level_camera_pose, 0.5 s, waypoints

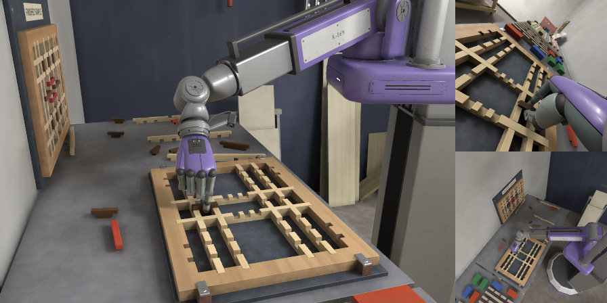R -45 368 706, -1 100 -5, 17 -5 -98, 0, tips 14 40 122, 16 60 122, 7 32 71, -8 29 64, -17 31 57. Base. Camera 1202, 0 34 94, 100 0 0
R489592427499600495517495402000t500500500i500500500m500500500r500500500l500500500 B500500500

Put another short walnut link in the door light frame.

R489595427499600495520495402000t508535478i507464483r500500499l501500501
